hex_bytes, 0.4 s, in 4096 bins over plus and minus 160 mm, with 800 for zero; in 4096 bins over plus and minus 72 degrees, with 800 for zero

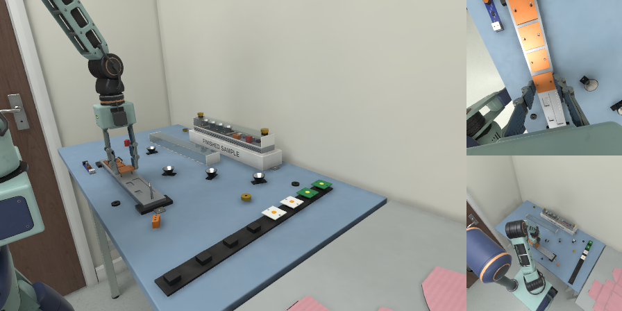R -339 301 786, 0 100 0, 79 0 61, 45. Base. Camera 355, -2 34 94, 100 4 0

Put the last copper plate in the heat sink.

7FB80183B800800800C05800800800
